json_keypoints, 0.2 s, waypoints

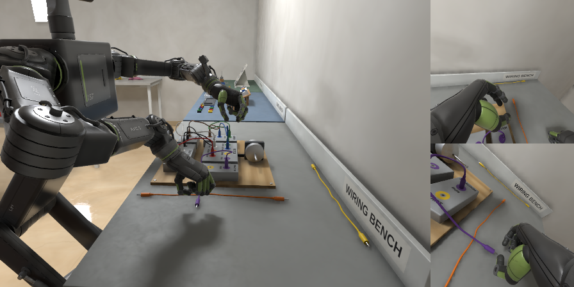R 420 -159 24, 1 -1 -100, 100 -1 1, 11, tips 17 28 107, 18 65 108, 6 43 74, -10 40 66, -21 39 59. L 518 36 205, 6 -70 -71, -100 -4 -5, 22, tips 15 -29 124, 24 -65 125, 6 -66 125, -10 -40 66, -21 -39 60. Base. Camera 518 -798 407, -6 94 -33, 100 6 0
{"right": {"points": [419.5, -158.2, 143.9, 404.9, -159.1, 23.8, 435.9, -159.3, 24.0], "thumb": [17.3, 28.4, 106.7], "index": [17.8, 65.3, 108.0], "middle": [6.1, 43.4, 74.3], "ring": [-9.7, 39.8, 65.9], "little": [-21.5, 39.0, 59.4]}, "left": {"points": [510.9, 120.4, 290.5, 497.5, 35.6, 204.1, 539.4, 37.3, 206.1], "thumb": [15.0, -28.6, 124.4], "index": [24.0, -65.4, 125.0], "middle": [6.4, -65.7, 124.9], "ring": [-9.6, -40.2, 66.3], "little": [-21.3, -39.3, 59.8]}, "base": [0.0, 0.0, 0.000]}

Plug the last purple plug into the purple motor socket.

{"right": {"points": [419.3, -156.4, 141.9, 404.6, -157.3, 21.8, 435.7, -157.5, 22.0], "thumb": [17.3, 28.3, 106.7], "index": [17.8, 65.4, 108.0], "middle": [6.1, 43.4, 74.4], "ring": [-9.7, 39.9, 65.4], "little": [-20.5, 39.1, 59.5]}, "left": {"points": [510.9, 120.3, 290.5, 497.3, 35.5, 204.1, 539.4, 37.2, 206.0], "thumb": [15.1, -28.3, 124.4], "index": [24.1, -65.5, 125.0], "middle": [6.4, -65.8, 124.9], "ring": [-9.7, -40.2, 66.4], "little": [-21.1, -38.6, 59.0]}, "base": [0.0, -0.1, 0.000]}
